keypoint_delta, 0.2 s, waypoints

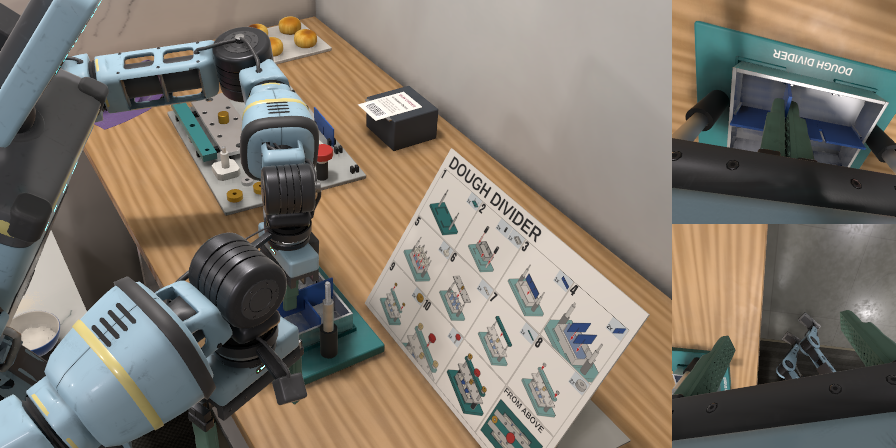R -97 731 593, 0 100 0, -65 0 -76, 110. L -83 894 965, -4 100 -2, -48 0 88, 2. Base. Camera 1789, -1 61 79, 100 1 0

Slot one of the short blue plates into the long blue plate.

R500500500 L500503500502501496498501504 B500500500
